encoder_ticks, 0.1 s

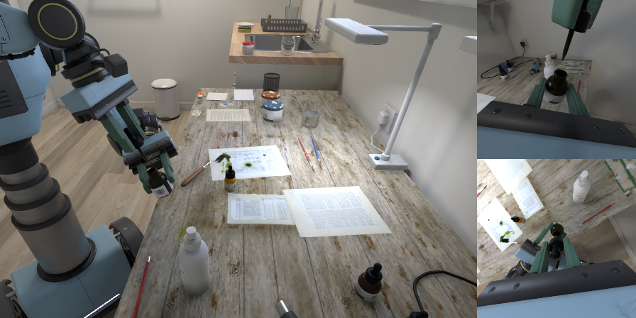R joints 108 -7 -93 74 -84 73 -124, 449 171 1009, 26 25 -93, 47 -88 -10, 27. L joints -4 12 0 133 29 -49 150, 470 196 908, 92 -35 -17, -39 -86 -32, 39. Torso joints 198. Camera 899 -1 1268, -58 59 -56, 70 71 2
3282,1967,986,2894,1093,2879,636,27,2008,2182,2052,3563,2380,1487,3753,39,198

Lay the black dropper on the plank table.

3290,1991,994,2934,1072,2830,889,0,2008,2183,2053,3563,2381,1487,3753,30,198
